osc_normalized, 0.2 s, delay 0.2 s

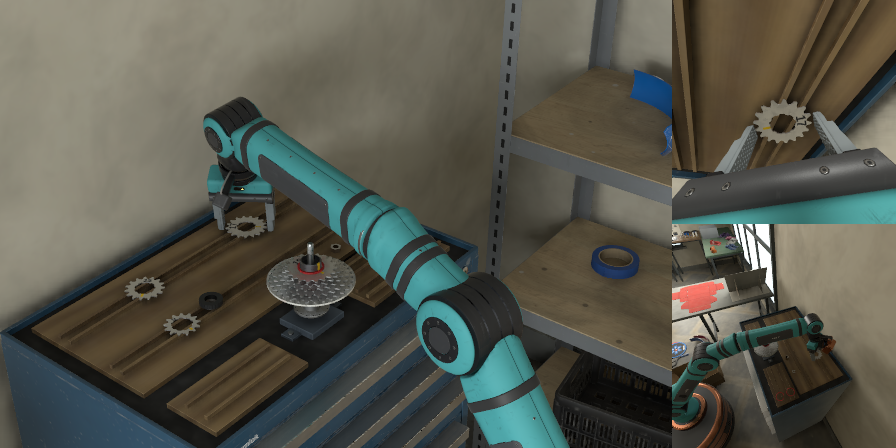R 833 -566 25, 4 -24 -97, 98 20 0, 78. Camera 216 1048 1073, 23 -82 -52, -96 -26 -1

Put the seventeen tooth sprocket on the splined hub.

[-0.001, 0.004, -0.001, 0.000, 0.000, 0.000, 0.30]
